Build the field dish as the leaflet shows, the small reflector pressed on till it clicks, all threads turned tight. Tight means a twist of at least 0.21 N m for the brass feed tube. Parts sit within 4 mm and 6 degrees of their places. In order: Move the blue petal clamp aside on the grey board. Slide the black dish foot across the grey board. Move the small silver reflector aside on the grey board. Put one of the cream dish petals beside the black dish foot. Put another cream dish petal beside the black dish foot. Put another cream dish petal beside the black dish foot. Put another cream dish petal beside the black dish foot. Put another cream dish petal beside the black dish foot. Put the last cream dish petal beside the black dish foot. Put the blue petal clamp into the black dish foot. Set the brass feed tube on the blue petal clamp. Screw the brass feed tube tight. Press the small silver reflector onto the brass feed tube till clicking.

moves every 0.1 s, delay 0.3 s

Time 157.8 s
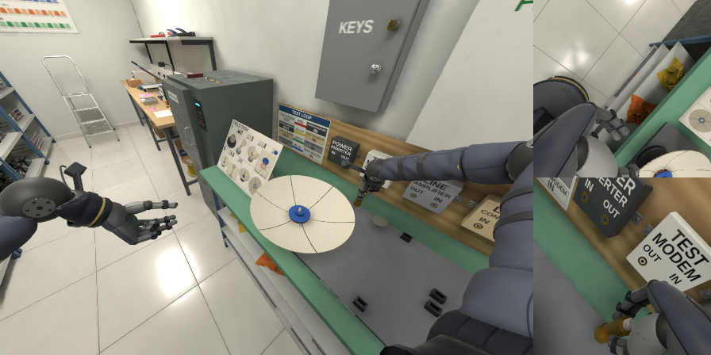C537 R602629391500600500556500583018t515528624i524560625m506560625r491541557l479540552e613537306 L440591328580531551534406504041t515481625i523425626m507425625r490460566l479461560e372577240

R471461485500485500500
R464468484500484500500t501519494
R459475483499484500500
R455482483499484500500
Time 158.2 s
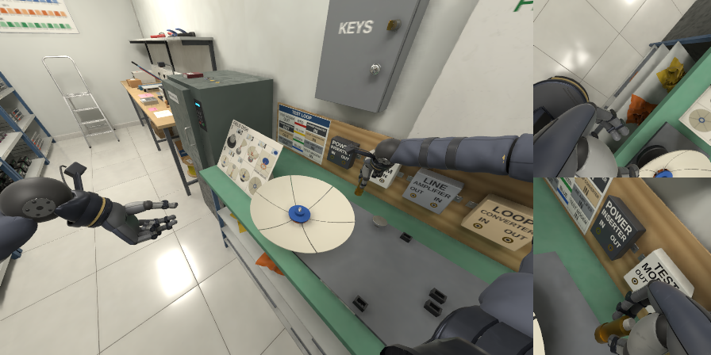C537 R595609386500600500540500592017t515528624i524560625m505560625r490542556l478541551e620532296 L440591328580531551534406504041t515481625i523425626m507425625r490460566l479461560e372577240

R453488483500483500500
R452493483500483501500
R451496483500483501500
R451498484500483500500
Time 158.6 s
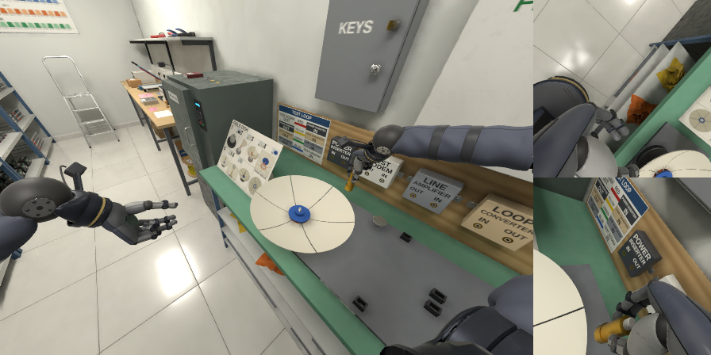C537 R578598379500600500517500598017t516528624i524560625m505560625r490543556l478541551e621529292 L440591328580531551534406504041t515481625i523425626m507425625r490460566l479461560e372577240

R452500484500482500500
R454503485499482501500
R457506485499483501500m500489495
R463510487500485501500
